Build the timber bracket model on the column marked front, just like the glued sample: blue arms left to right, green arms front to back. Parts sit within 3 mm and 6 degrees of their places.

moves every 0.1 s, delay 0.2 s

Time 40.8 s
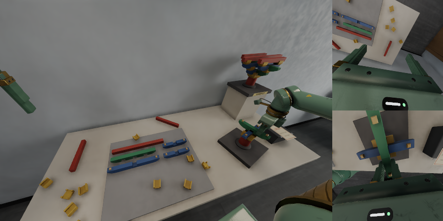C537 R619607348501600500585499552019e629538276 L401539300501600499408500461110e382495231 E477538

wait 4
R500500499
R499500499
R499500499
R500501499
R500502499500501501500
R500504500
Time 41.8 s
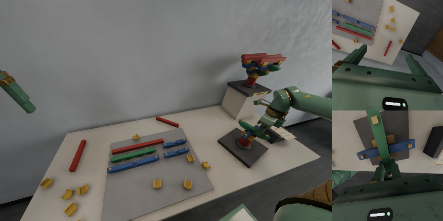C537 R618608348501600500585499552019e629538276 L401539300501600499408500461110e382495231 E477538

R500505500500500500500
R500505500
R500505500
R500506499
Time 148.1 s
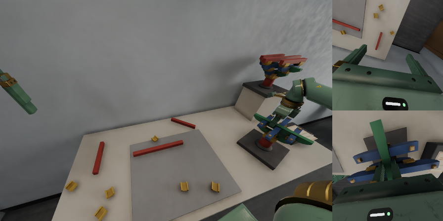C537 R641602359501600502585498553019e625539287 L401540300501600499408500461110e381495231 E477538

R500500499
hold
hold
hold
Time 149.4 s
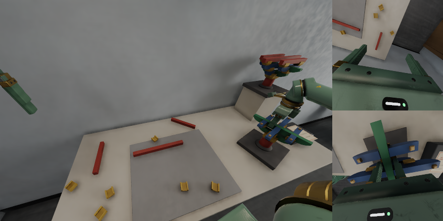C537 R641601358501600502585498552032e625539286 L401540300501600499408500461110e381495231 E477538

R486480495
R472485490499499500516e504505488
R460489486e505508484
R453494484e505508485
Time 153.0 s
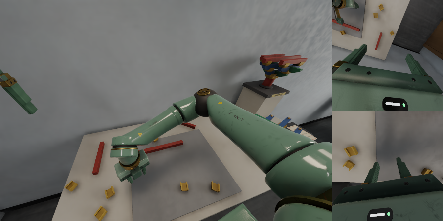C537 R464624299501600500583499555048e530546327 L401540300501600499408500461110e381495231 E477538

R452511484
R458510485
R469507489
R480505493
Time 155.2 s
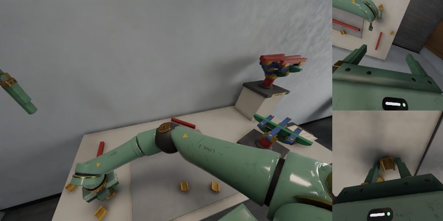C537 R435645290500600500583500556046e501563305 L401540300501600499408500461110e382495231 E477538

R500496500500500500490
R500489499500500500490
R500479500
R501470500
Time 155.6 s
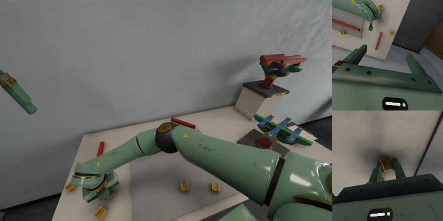C537 R435644290500600500583500556031e501562305 L401540300501600499408500461110e382495231 E477538

R501469500
R500477499
R500487499
hold
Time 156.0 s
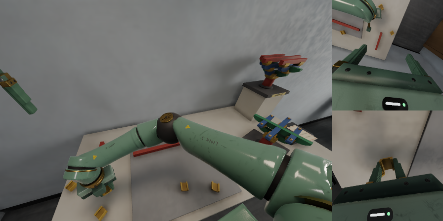C537 R435633290500600500583500556031e502555309 L401540300501600499408501461110e381495231 E477538

hold
hold
R508497502500501500500
R518494505500503500500
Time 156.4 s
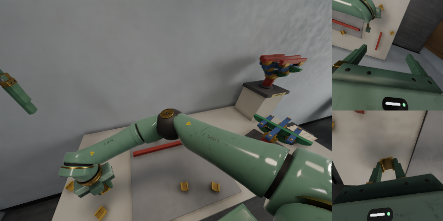C537 R435630290500600500583500556031e502553310 L401540300501600499408501461110e381495231 E477538

R531490511500507500500
R542488514500510500500
R548486515500512500500
R549486515499512499500
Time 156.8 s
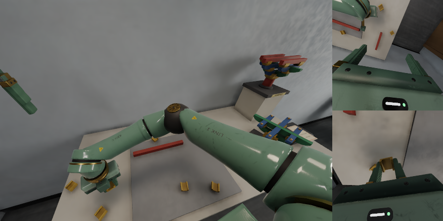C537 R442627293500600500586500551031e509551316 L401540300501600499408501461110e382495231 E477538

R549486516499512499500
R549486516500513499500
R549486515500513499500
R549486515500512499500
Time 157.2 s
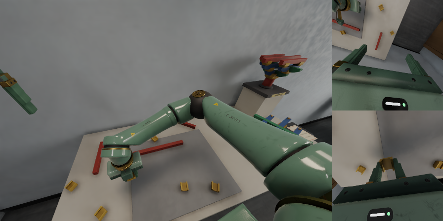C537 R463621300499600500594501535031e529546327 L401540300501600499408501461110e381496231 E477538

R549486516500512500500
R549486516500512500500
R549486515499512499500
R548486515499512499500
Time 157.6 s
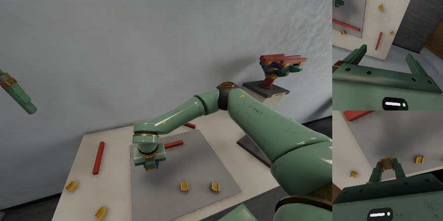C537 R484615307499600501599501517031e552542331 L401540300501600499408501461110e381496231 E477538

R548486515500513499500
R548486516500513499500
R548486516500512499500
R549486516500512499500
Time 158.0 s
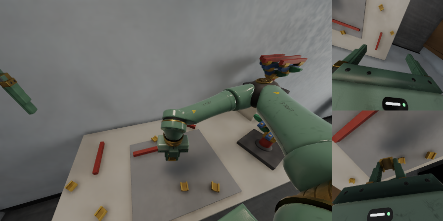C537 R505609315499600500600501498031e576538328 L401540300501600499408501461110e381495231 E477538

R549486515500512499500
R548486515500512500500
R548486516500512500500
R548486516499513499500
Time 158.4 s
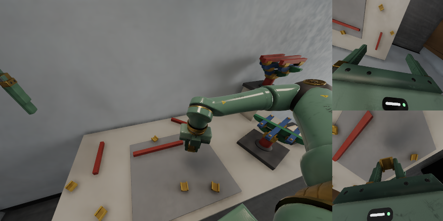C537 R527603322499600501598501480031e599535317 L401540300501600499408501461110e381495231 E477538

R548486516499513499500
R548486516500512499500
R548487516500512499500
R548487517500512499500
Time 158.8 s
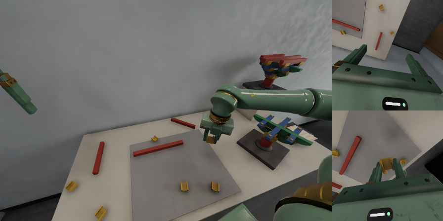C537 R548597329499600500592501462031e616536301 L401540300501600499408501461110e381495231 E477538

R549487517500512499500
R549488517500512499500
R549490517500513499500
R550493517500513500500
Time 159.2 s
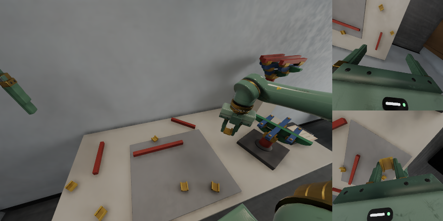C537 R569591337500600501584501446031e624538288 L401540300501600499408501461110e381495231 E477538

R551496517500512500500e505505488
R551499517500512499500e503505492 Le500502500
R550503518500512499500e500502496
R550506518500512499500e499499499
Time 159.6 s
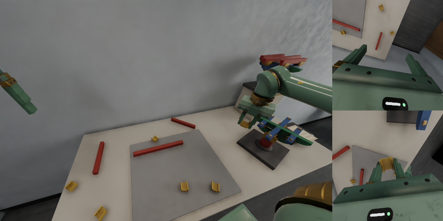C537 R591587344499600500572501431031e627539281 L401539300501600499408501461110e381495231 E477538

R548508516500512499500e498500502
R542509514501510499500
R531508511501507499500
R520505506500504499500
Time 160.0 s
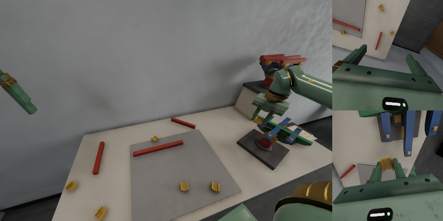C537 R612590352499600500558500419031e627540280 L401540300501600499408500461110e381496231 E477538

R510502502
hold
hold
R500500500
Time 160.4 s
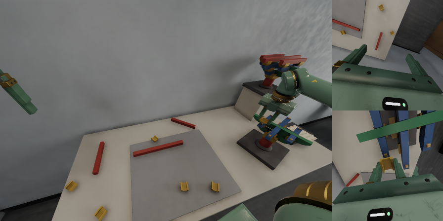C537 R621592355500600500553500415031e627540282 L401540300501600499408500461110e381496231 E477538

hold
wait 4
R502501502501500500500
R504504504
R504505504501500499500
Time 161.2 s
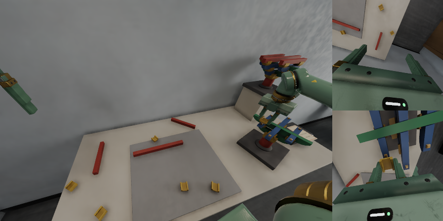C537 R622593355500600500553500415031e627540282 L401540300501600499408500461110e381496231 E477538

R503505503
R502505501
R501505499
R500505499
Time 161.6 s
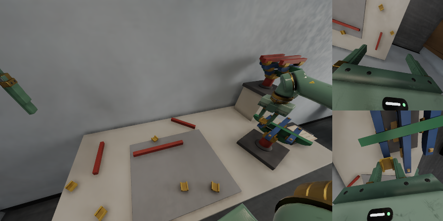C537 R623595357501600502553501415031e626540283 L401540300501600499408500461110e381496231 E477538

R500505500
R500504500
R501504500
hold
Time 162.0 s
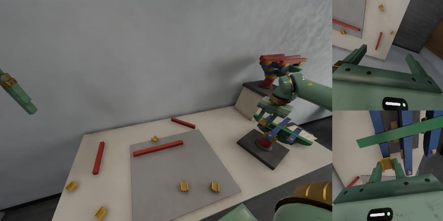C537 R623597357501600502553501415031e626540283 L401540300501600499408500461110e381496231 E477538

hold
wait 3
R500500500500501500514
R500500500500501500513
R500500499500500500500
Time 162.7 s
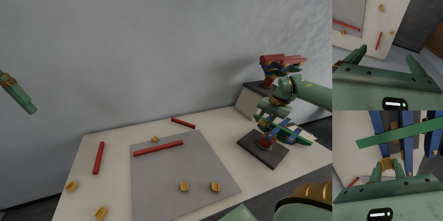C537 R623598357501600502553501415031e626540283 L401540300501600499408500461110e381496231 E477538

hold
R500496500
R500490500
R500483500
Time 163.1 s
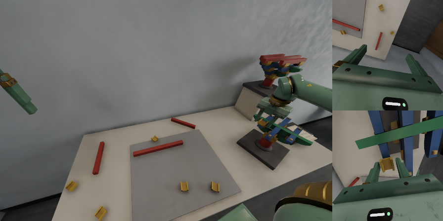C537 R623598357501600502552501415044e626540283 L401540300501600499408500461110e381496231 E477538

R500478499
R495480497500499500500
R486488492500498500500
R474497487500497500504
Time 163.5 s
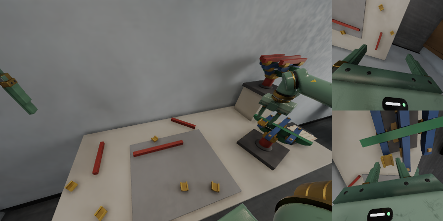C537 R623592357501600502552501415044e626539283 L401540300501600499408500461110e381496231 E477538

R462505482500496500500
R456511478499496500500e503507491 Le500500501
R454513478499495501500
R454513478500495501500
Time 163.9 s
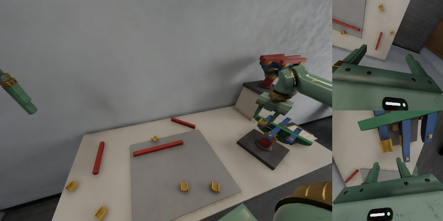C537 R612590352502600502556501417048e628540279 L401540300501600499408500461110e381496231 E477538

R454514477499496501500
R454514477499496501500
R454514478500495501500
R454513478500495501500
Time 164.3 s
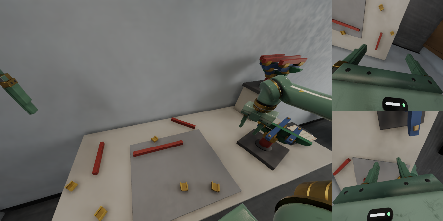C537 R593596342502600502561501421048e628541277 L401540300501600499408500461110e381496231 E477538

R455513478499496501500
R455514478499496501500
R454514478500495501500
R454513478500495501500
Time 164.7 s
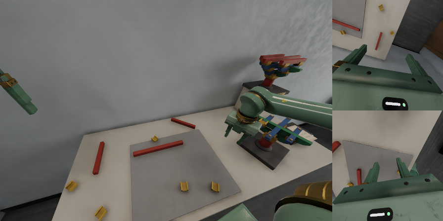C537 R573602332501600502567500425048e626540283 L401540300501600499408500461110e381496231 E477538

R455513478500496501500
R455514478499496500500e473493541
R455513478499495500500e466494543
R455513479500495501500e462497541
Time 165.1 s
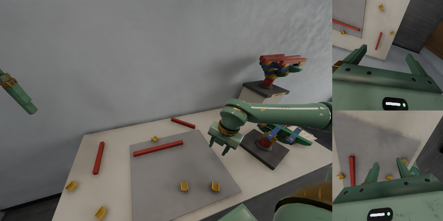C537 R552608323501600502571501430048e619538297 L401540300501600499408500461110e381496231 E477538

R455514479500496501500
R455513478500496501500
R454513479500495501500
R454514479500495501500
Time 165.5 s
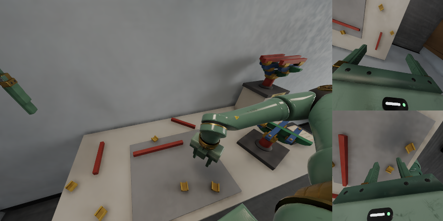C537 R533614313501600501576500435048e602537315 L401540300501600499408500461110e381496231 E477538

R454514478499495500500e441514523
R454514479499496500500e440514517
R454514479500496501500e442516511
R454514479500495501500e443518505
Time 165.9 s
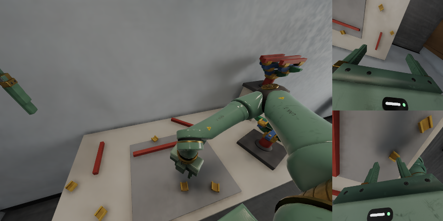C537 R513620303501600501581500441048e577543328 L401540300501600499408500461110e381496231 E477538

R454514479500495501500e444517500
R455514479500496501500
R458513480500496501500
R466510484500497501500
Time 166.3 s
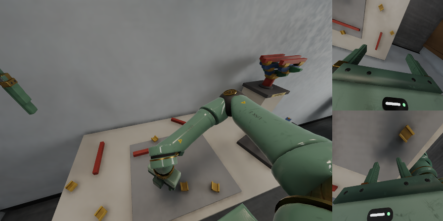C537 R493627293501600500584499446048e552550330 L401540300501600499408500461110e381496231 E477538

R476507489500498501500
R487504494
R495501498
hold
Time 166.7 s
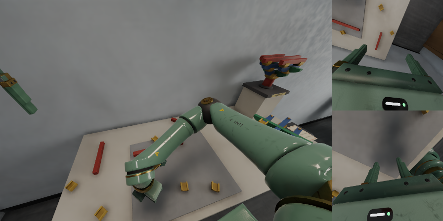C537 R478631286501600500587499450048e535555327 L401540300501600499408500461110e381496231 E477538

hold
R500500499
B500503500
B501511500
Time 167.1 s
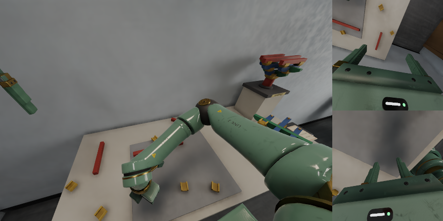C537 R477631286500600500587500450048e534555327 L401540300501600499408500461110e381496231 E477538

B503523500
B505534500
B505542500
B506548499
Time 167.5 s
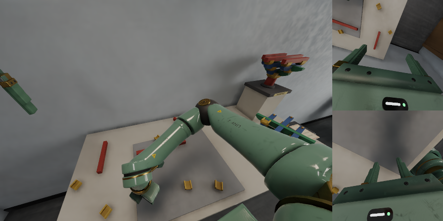C537 R476631286500600500587500450048e535556327 L401539300500600499408500461110e382496232 E477538

B507551499
B506550500
B505547500
B505540500
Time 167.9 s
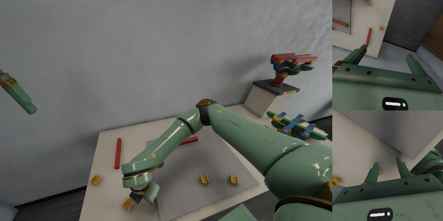C537 R477631286500600500587500450048e537556327 L401540300501600499408500461110e384496232 E477538

B504530500
R502500501 B503519500
B501508500
hold
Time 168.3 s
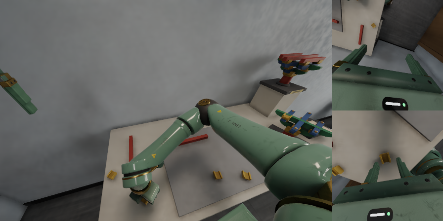C537 R477631286500600500587500450048e536556327 L401540300501600499408501461110e383496232 E477538

hold
hold
hold
hold
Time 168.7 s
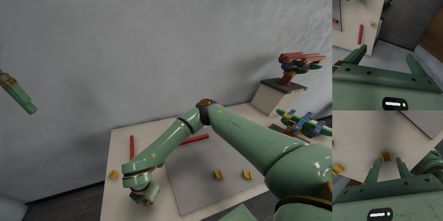C537 R477631286500600500587500450048e534556327 L401539300501600499408500461110e381496231 E477538

hold
E498503
E489521
E474548
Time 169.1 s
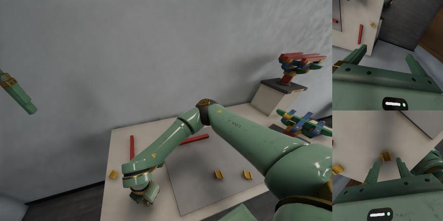C537 R477631286500600500587500450048e534556327 L401540300501600499408500461110e381496231 E477538

E461571
E458575
E468557
hold
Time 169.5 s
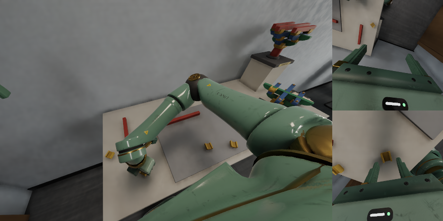C549 R471628286500600500592500461048e523552333 L394536292501600499413500451110e382492221 E471550

hold
hold
hold
hold
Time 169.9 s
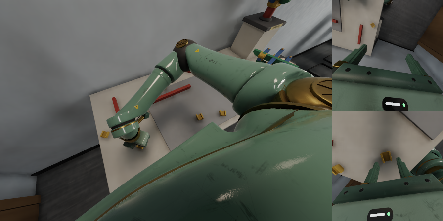C557 R466625287500600500595500468048e514549338 L389533286501600499417500444110e383490214 E466559

hold
R499508500
R499516500
R499523500
R499526501
R500521500
